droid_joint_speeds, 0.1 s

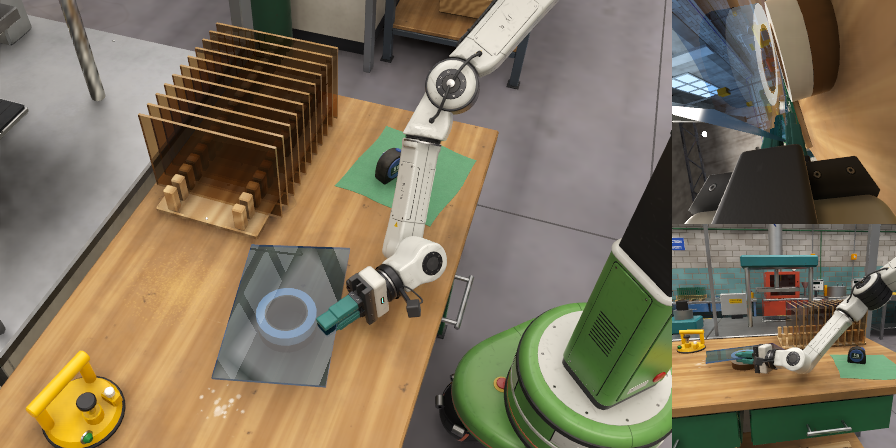R joints -89 54 -123 39 -43 -54 -116, 60 667 68, -20 98 -9, -7 -10 -99, 10. Torso joints 593. Camera -563 939 1105, 60 -28 -75, -42 -91 0

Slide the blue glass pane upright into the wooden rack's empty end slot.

[0.17, 0.09, 0.05, 0.35, 0.03, -0.07, -0.25, 0.99, 0.000]
